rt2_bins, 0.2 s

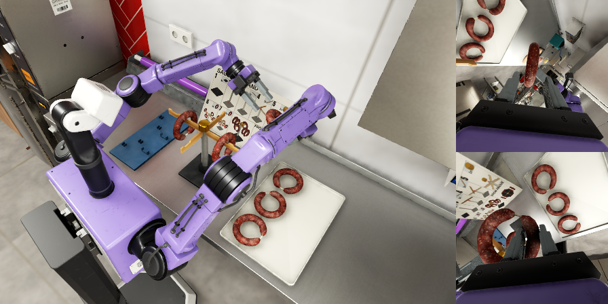R 598 -238 368, 9 32 -94, -30 -90 -33, 32. L 601 -109 432, 9 -84 -53, 47 -43 77, 50. Base. Camera -76 -586 1104, 49 45 -75, 70 -71 4

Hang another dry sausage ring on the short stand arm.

0 128 128 128 128 128 128 255 129 112 116 128 130 130 120 128 128 128
